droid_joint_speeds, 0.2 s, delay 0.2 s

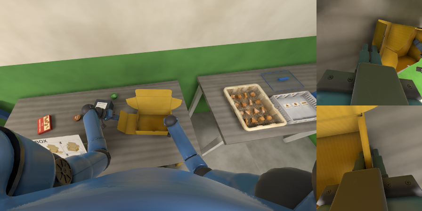R joints -27 2 84 -17 -66 26, 502 -67 804, 44 -8 -90, 5 -99 11, 19. L joints 31 11 77 35 -95 -24, 482 310 843, 20 -55 -81, 5 -82 57, 8. Torso joints 756. Base. Camera 95 4 1668, 53 3 -85, 6 -100 0

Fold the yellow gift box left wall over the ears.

[0.00, 0.00, 0.01, 0.00, 0.00, 0.00, 0.82, -0.01, 0.31, -0.51, -0.46, -0.06, -0.23, 1.00, 0.000, 0.000, 0.000, 0.00]
